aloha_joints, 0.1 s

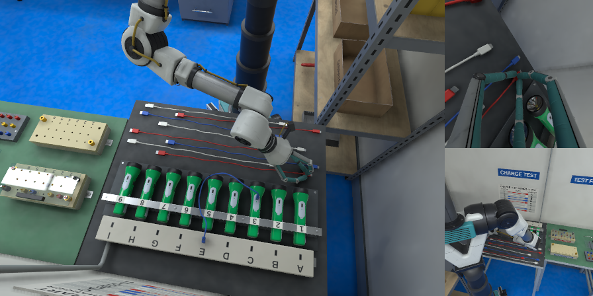R joints 6 34 -39 104 43 -42 41, 526 -74 815, 43 57 -70, 90 -25 36, 4, tips 0 -12 198, 1 1 197, -10 7 199. Torso joints 519. Base. Camera 668 -429 1594, -39 17 -91, 40 92 0
[0.103, 0.601, -0.683, 1.821, 0.758, -0.734, 0.721, 0.02, 0.000, -0.012, 0.198, 0.001, 0.001, 0.197, -0.010, 0.007, 0.199, 0.519, 0.000, 0.000, 0.000]

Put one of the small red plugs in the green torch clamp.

[0.019, 0.541, -0.615, 1.887, 0.557, -0.775, 0.880, 0.00, 0.000, -0.007, 0.197, -0.001, 0.000, 0.197, -0.004, 0.001, 0.196, 0.519, 0.000, 0.000, 0.000]
